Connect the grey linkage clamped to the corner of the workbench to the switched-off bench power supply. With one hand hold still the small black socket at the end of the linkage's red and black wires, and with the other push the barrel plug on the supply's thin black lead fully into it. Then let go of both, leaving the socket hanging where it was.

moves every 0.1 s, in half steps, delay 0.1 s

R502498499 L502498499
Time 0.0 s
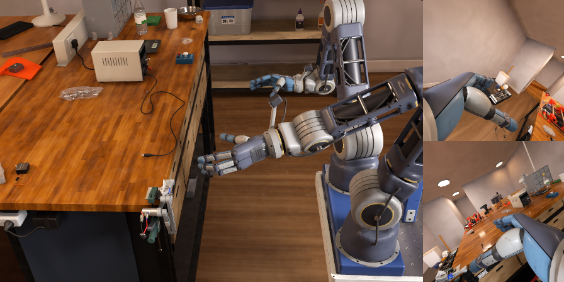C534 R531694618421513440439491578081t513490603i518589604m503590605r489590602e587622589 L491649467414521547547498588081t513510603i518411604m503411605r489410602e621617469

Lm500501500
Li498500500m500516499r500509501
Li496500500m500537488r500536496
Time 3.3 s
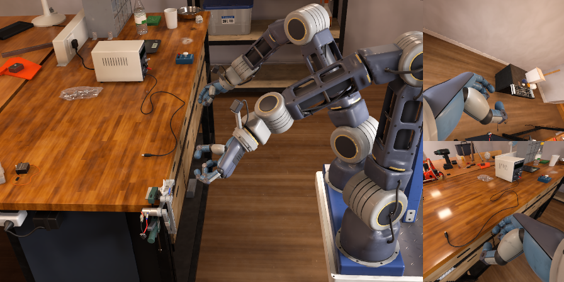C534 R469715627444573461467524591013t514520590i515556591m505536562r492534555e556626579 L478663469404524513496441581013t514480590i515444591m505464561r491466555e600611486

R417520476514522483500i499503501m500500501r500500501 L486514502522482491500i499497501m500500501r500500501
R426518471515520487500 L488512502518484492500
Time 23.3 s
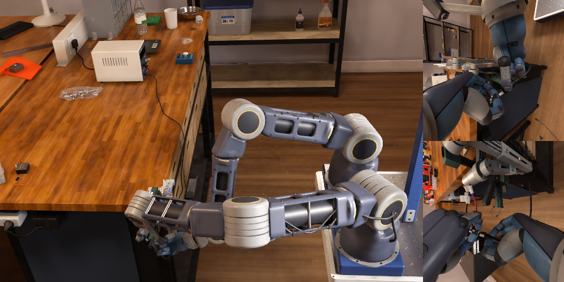C534 R437756500407487467472583548003t515526591i516544592m505538553r492536547e510669529 L432752506452588500461479410001t514474590i516458591m505462553r491464547e507680442

R500498500493506498500
R500498500489510497500
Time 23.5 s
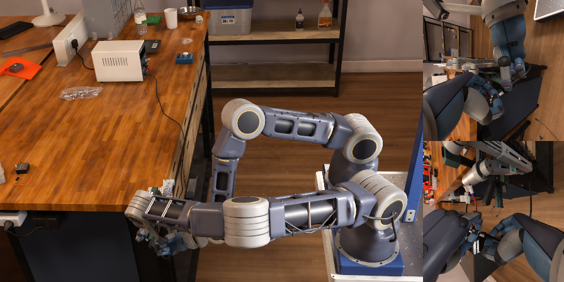C534 R437755500406487470474585546003t515526591i516544592m505538553r492536547e510669530 L432752506452588500461479410001t514474590i516458591m505462553r491464547e507680442

R499498503492508500500
R499496503
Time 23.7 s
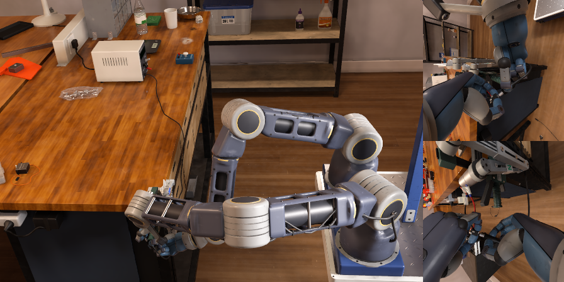C534 R436756500405486472475586545003t515526591i516544592m505538553r492536547e510669530 L432752506452588500461479410001t514474590i516458591m505462553r491464547e507680442

R499494503
R499494503
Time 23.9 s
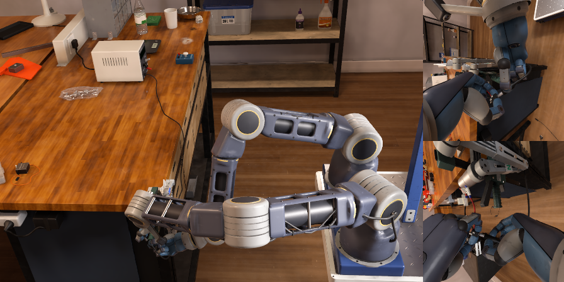C534 R436755500405486472475586545003t515526591i516544592m505538553r492536547e510669530 L432752506452588500461479410001t514474590i516458591m505462553r491464547e507680442

R499494503
R499494503 Lt503485491i503514490r500499499
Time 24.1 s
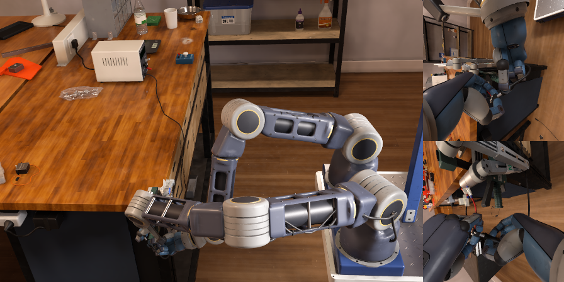C534 R436755501405486472475586545003t515526591i516544592m505538553r492536547e510669530 L432752506452588500461479410001t514474590i516458591m505462553r491464547e507680442

R499494504
R497494505
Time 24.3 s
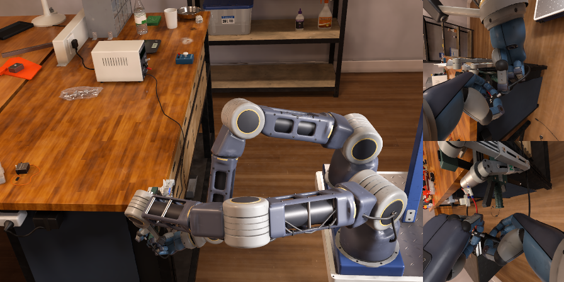C534 R436755501405486472475586545003t515526591i516544592m505538553r492536547e510669530 L432752506452588500461479410001t514473590i516458592m505462553r491464547e507680442

Rt501503498
Rt502504498i501494497
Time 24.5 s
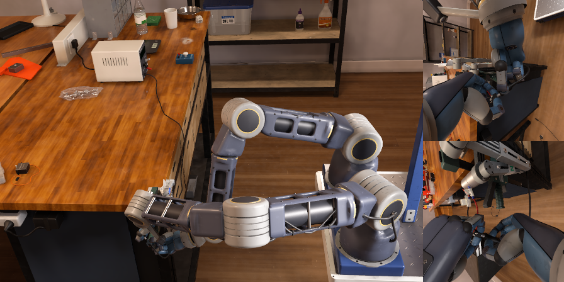C534 R435754501405486472475586545003t515526590i516544592m505538553r492536547e510668530 L432752506452588500461479410000t515473590i516458592m505462553r491464546e507680442

Rt502505497i501493496
Rt502506497m500500499
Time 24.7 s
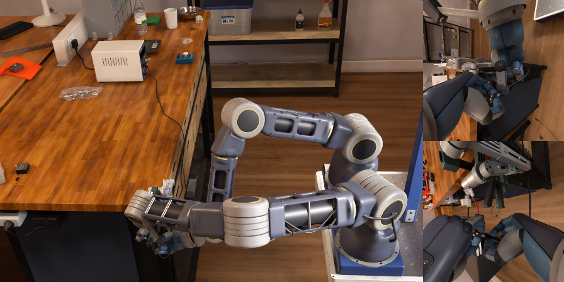C534 R435754501405486472475586545003t515526590i516544592m505538553r492536547e510668530 L432752506452588500461479410000t515473590i516457592m505462553r491464546e507680442

Rt502507496i502492495
Rt502508496i502491495
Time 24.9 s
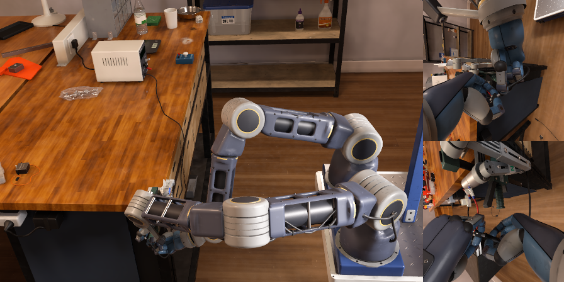C534 R435754501405486472475586545002t515526590i516544591m505538553r492536547e510668530 L432752506452588500461479410000t515473590i516457592m505462553r491464546e507680442

hold
hold
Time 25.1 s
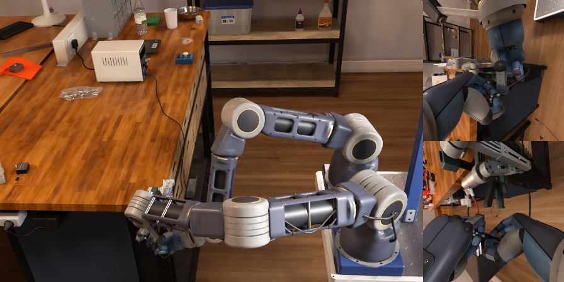C534 R435754501405486472475586545002t515526590i516544591m505538552r492536547e510668530 L432752506452588500461479410000t515473590i516457592m505462553r491464546e507680442

hold
R499496503 Lt501486493
R497494505
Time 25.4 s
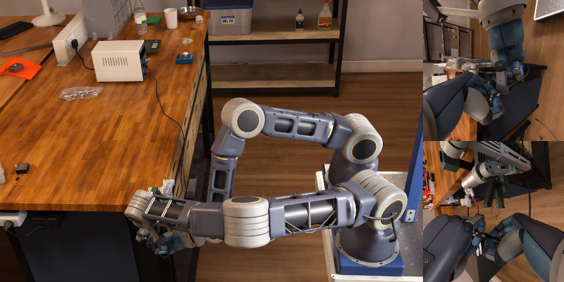C534 R435754501405486472475586545002t515526590i516544591m505538552r492536547e510668530 L432752506452588500461479410000t515473590i516457592m505462553r491464546e507680442

R495494506
R497494505 L504498501
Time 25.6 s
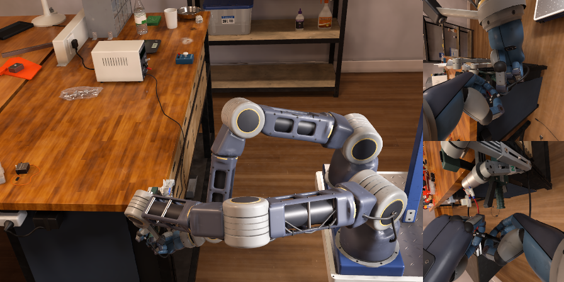C534 R435754501405486472475586544002t515526590i516544591m505538552r492536547e510668531 L432752506452588500461479410000t513473590i516458592m505462553r491464546e507680442

R497492505 L506500498
R495492506
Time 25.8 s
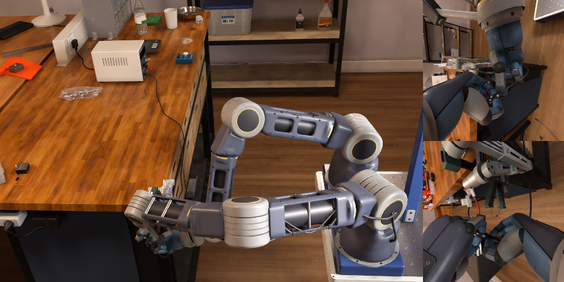C534 R435754501405486472475586545002t515526590i516544591m505538552r492536547e510668531 L432752506452588500461479410000t513473590i516458592m505462553r491464546e507680442

hold
R495492506 L506502498
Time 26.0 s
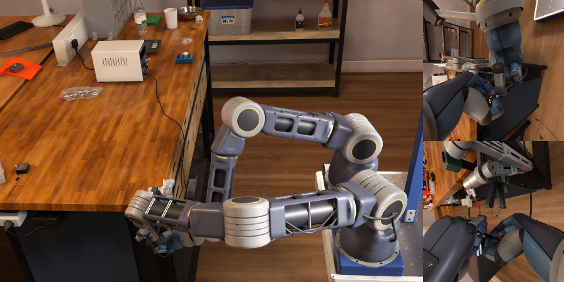C534 R435754501405486472475586544002t514526590i516544592m505538552r492536547e510668531 L432752506452588500461479410000t512473590i516458592m505462553r491464546e507680442

R496492508
R494492508 L508502498
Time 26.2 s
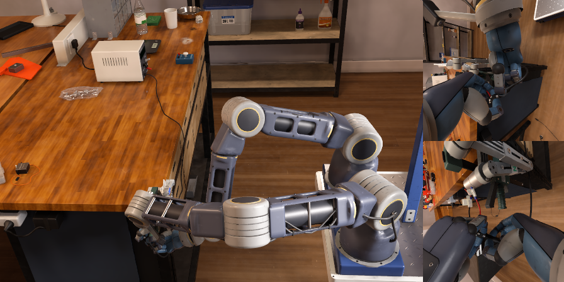C534 R435754502405486472475586544002t514526590i516544592m505538552r492536547e510668531 L433752506452588500461479410000t512473590i516458592m505462553r491464546e507680441

R494492508
R495492506 L505502496
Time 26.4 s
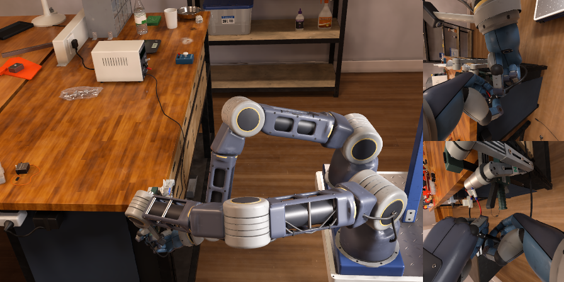C534 R434753502405486472475586544002t514526590i516544592m505538552r492536547e510668531 L433752506452588500461479410000t512473590i516457592m505462553r491464546e507680441

R494492508 L507502496
R494490508 L507504496
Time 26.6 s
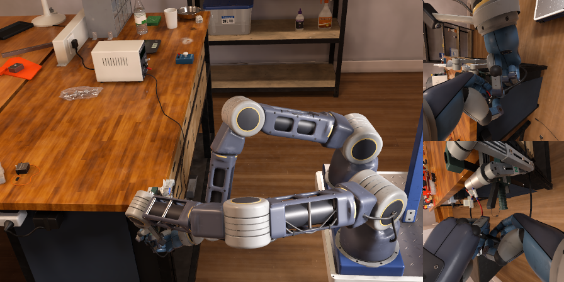C534 R434753502405486472475586544002t514526590i516544592m505538552r492536547e510668531 L433752506452588500461479410000t512473590i516457592m505462553r491464546e507680441

R494490508 L507504496
R492490509
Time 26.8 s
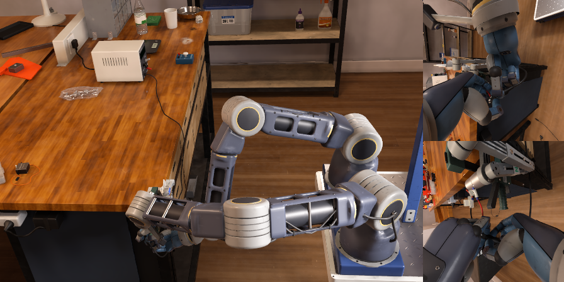C534 R434753502405487472475586544002t514527590i516544591m505538552r492536547e510667531 L433752506452588500461479410000t512473590i516457592m505462553r491464546e507680441

L507504496
hold
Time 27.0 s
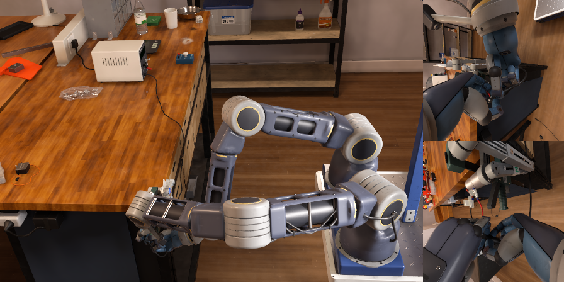C534 R434753502405487472475586544002t514527590i516544591m505538552r492536547e510667532 L433752505452588500461479410000t512473590i516457592m505462553r491464546e507680441

R496492508 L506502498
R499496504 L504500499t505486493
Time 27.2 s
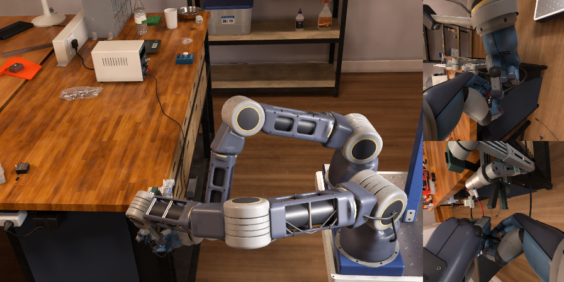C534 R434753502405487472475586544002t514527590i516544591m505538552r492536547e510667531 L433752506452588500461479410000t512473590i516457592m505462553r491464546e507680441

R501498502 L502500499
R502498499 L500498500
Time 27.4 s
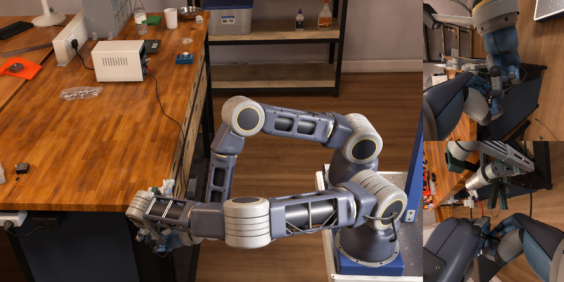C534 R434753502405486472475586544002t514526590i516544591m505538552r492536547e510668531 L433752506452588500461479410000t513473590i516457592m505462553r491464546e507680441

R504500499 L501498502
R506500498 L501496502
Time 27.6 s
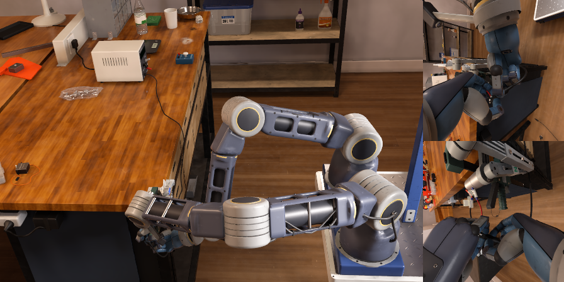C534 R434753502405486472475586545002t515526590i516544592m505538552r492536547e510668531 L433752506452588500461479410000t514473590i516457592m505462553r491464546e507680442

R506500498t502506497i502493496
Rt502503498i501495497
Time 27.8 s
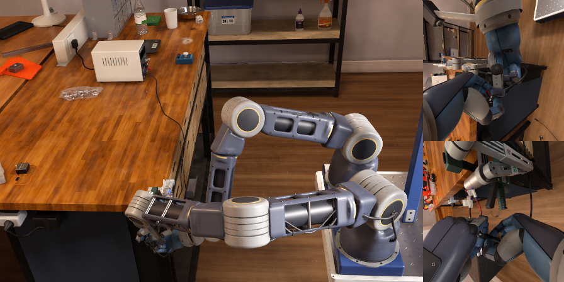C534 R435754502405486472474586545002t516526590i516544592m505538552r492536547e510668531 L433752506452588500461479410001t514473590i516458592m505462553r491464546e507680442

Rt501502498i499495497
Rt499505498i498494497m500500501
